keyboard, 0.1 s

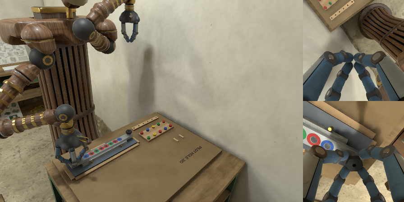R -378 763 768, -1 100 0, -88 -1 -48, 40, tips 0 -29 177, 32 0 177, -2 30 177, -27 2 179. L -136 245 1351, 0 100 0, -57 0 -82, 10, tips 0 14 179, 14 0 178, 0 -15 179, -14 0 178. Base. Camera 867, 2 46 89, 100 -4 0

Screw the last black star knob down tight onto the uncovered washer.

R> q11 z9 thumb 0 -2 1 middle 0 1 1 ring -2 0 0 L> x1
